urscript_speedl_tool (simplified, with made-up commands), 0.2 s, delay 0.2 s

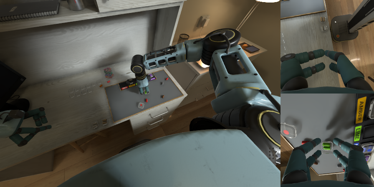R 28 517 364, 17 98 3, -16 0 99, 29, tips 19 -23 131, 19 23 131, -19 24 132, -19 -23 131. L -383 398 92, 41 91 9, 21 1 -98, 0, tips 1 0 133, 19 -13 105, -19 -13 106, -19 12 106. Base. Head -22 57. Camera 560, 0 84 54, 100 0 0

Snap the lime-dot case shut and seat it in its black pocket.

right: speedl(in_tool([0.015, -0.003, 0.006, -0.02, 0.89, -0.02]), a=5)
right: rq_move(255)
right: set_thumb([0.000, 0.063, -0.023])
right: set_index([0.000, -0.095, -0.040])
right: set_middle([0.000, -0.087, -0.039])
right: set_ring([0.000, 0.089, -0.038])
left: speedl(in_tool([0.002, 0.001, 0.000, 0.00, 0.00, 0.00]), a=5)
left: rq_move(255)
left: set_thumb([0.000, 0.000, 0.000])
left: set_index([0.000, 0.000, 0.000])
left: set_middle([0.000, 0.000, 0.000])
left: set_ring([0.000, 0.000, 0.000])
set_base([0.000, 0.000, 0.00])
set_head([0.00, 0.00])
